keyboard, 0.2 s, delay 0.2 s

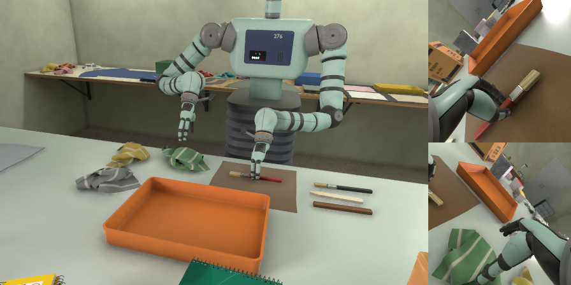R -85 352 960, -1 100 0, -24 0 -97, 81, tips 13 -10 103, 18 89 104, 3 90 105. L 156 454 852, 0 100 0, 24 0 97, 12, tips 12 -26 105, 17 -51 105, 3 -51 105. Base. Camera 470, 1 37 93, 100 -3 0

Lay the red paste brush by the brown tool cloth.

L> z10 thumb 0 4 0 index 0 -5 0 middle 0 -4 0
